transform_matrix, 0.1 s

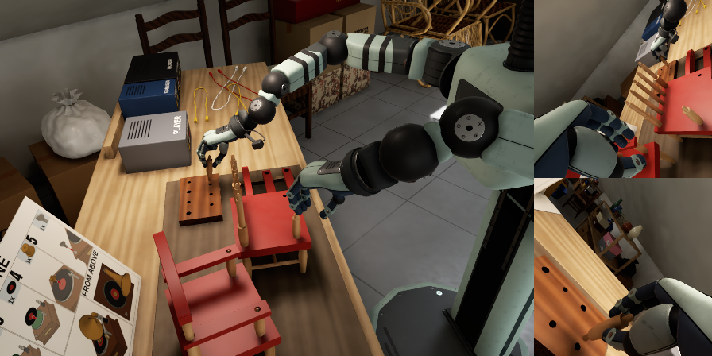R 681 -264 102, 33 -2 -94, 94 -9 33, 10, tips 13 28 105, 20 51 105, 5 51 105, -9 36 48. L 520 187 285, 15 -14 -98, -70 68 -21, 20, tips 13 -23 105, 18 -56 106, 4 -56 105, -10 -56 102. Base. Camera 663 665 714, -11 -80 -59, -98 18 -6
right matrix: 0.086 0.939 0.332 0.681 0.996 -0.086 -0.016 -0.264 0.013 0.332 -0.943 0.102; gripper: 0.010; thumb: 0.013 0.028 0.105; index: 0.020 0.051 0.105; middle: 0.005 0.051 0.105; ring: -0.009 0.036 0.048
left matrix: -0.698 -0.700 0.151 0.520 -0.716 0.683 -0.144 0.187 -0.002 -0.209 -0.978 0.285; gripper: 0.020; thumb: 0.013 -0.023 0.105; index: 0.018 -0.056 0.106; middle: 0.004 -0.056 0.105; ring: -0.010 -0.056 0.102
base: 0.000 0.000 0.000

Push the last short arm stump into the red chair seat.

right matrix: 0.043 0.946 0.320 0.661 0.999 -0.044 -0.002 -0.239 0.012 0.320 -0.947 0.132; gripper: 0.000; thumb: 0.014 0.034 0.103; index: 0.020 0.048 0.104; middle: 0.005 0.048 0.104
left matrix: -0.698 -0.700 0.151 0.520 -0.716 0.683 -0.145 0.187 -0.001 -0.209 -0.978 0.285; middle: 0.003 -0.056 0.105; ring: -0.010 -0.057 0.102
